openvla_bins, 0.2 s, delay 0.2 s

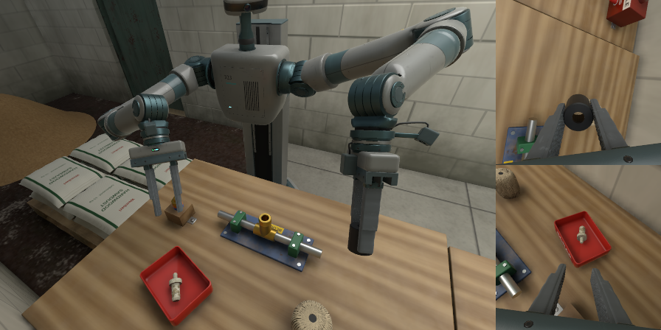R -202 112 623, 17 99 2, -98 17 -10, 43. L 211 139 455, -3 99 15, -15 14 -98, 42. Base. Camera 584, -7 -78 -62

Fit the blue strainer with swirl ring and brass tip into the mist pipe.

125 120 138 130 129 128 86 128 128 128 128 128 128 66 128 128 128
